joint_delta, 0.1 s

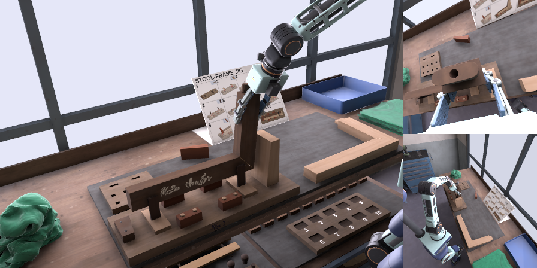R joints -27 15 4 109 -33 39 -95, 535 192 276, 47 -11 -88, -47 -87 -15, 62. Torso joints 376. Base. Camera 58 1147 731, 51 -74 -43, -84 -54 -7

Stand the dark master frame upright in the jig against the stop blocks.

R504486498518500473508487 B500500500
